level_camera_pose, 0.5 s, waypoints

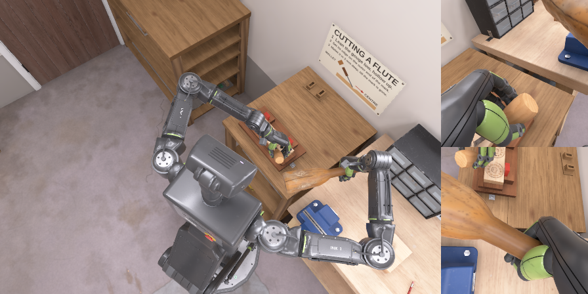R 453 1205 411, -8 91 -41, -15 40 90, 0, tips 13 51 118, 21 43 122, 3 45 124, -12 47 122, -27 47 108. L 227 1294 549, 5 92 -38, -100 3 -6, 32, tips 10 -21 124, 20 -68 125, 4 -68 125, -13 -66 122, -27 -66 109. Base. Camera 2278, -2 91 42, 100 2 0
R613801353492591459485540590000t500500500i500500500m500500500r500500500l500500500 L557823387505592462400503494032t500500500i500500500m500500500r500500500l500500500 B500500500

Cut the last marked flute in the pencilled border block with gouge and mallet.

R613801353490590458484540590000t509529482i496472480m502490493l501501500 L557824388505592462400502494017t503463486i501520493m500510496r500505498
